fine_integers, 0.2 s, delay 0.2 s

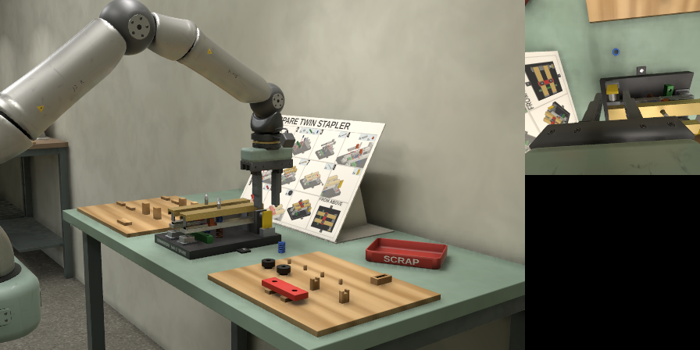R 664 40 99, 0 0 -100, -100 0 0, 37. Base. Camera -118 -1070 373, 56 81 -16, 82 -57 0
66381,3979,9878,22214,-22169,-8,3688,0,0,0

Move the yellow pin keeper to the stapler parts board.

66300,3878,8167,22228,-22176,7,3688,-1,3,0
